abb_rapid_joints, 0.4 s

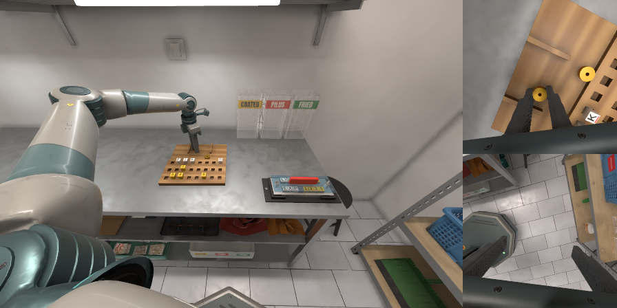R joints 31 106 -12 127 -67 97 -147, 338 -499 238, 0 0 -100, 0 -100 0, 128. L joints 101 57 -115 83 -82 75 -9, 642 475 25, 0 0 -100, -54 -84 0, 26. Torso joints 617. Base. Head 24 41. Camera 131 34 551, 69 31 -66, 41 -91 0
T_ROB_R: MoveAbsJ [31.2,106.3,-12.4,127.4,-66.8,96.6,-147.3], vmax, fine, tool0;
T_ROB_R: g_MoveTo 128.0;
T_ROB_L: MoveAbsJ [100.7,56.6,-114.8,83.2,-82.0,74.8,-8.7], vmax, fine, tool0;
T_ROB_L: g_MoveTo 25.8;
Set_torso [617.1];
Set_base [0.0,0.0,0.0];
Set_head [24.0,40.9];

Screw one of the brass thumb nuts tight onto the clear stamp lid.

T_ROB_R: MoveAbsJ [31.2,106.3,-12.3,127.3,-66.7,96.7,-147.4], vmax, fine, tool0;
T_ROB_L: MoveAbsJ [108.1,56.3,-114.4,86.4,-79.4,81.2,-4.9], vmax, fine, tool0;
T_ROB_L: g_MoveTo 0.4;
Set_torso [616.0];
Set_head [23.9,40.9];
